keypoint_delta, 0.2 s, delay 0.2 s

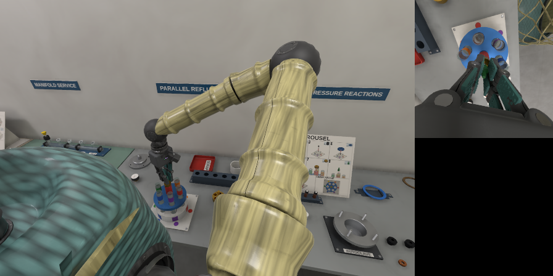R -198 576 605, 0 100 -1, -66 0 -75, 11. Base. Camera 789, -2 54 84, 100 4 0

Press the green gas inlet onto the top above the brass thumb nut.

R500524499494499493507499509 B500500500
